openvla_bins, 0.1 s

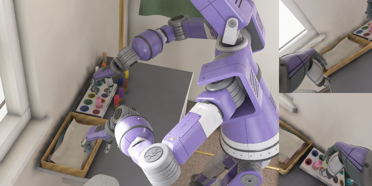R -158 -6 1857, -5 77 63, -96 -20 17, 33, tips 15 23 125, 24 71 126, 6 71 126, -10 40 66. L -149 203 1584, -5 77 64, 97 19 -17, 42, tips 15 -18 124, 21 -75 125, 4 -75 125, -12 -76 122. Base. Camera 1281, 4 -78 -63

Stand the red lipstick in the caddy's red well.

137 127 130 128 128 128 88 128 128 128 128 128 128 128 128 128 128 128 128 128 128 128 128 128 128 111 128 128 128 128 128 128 128 128 128 128 128 128 128 128 128
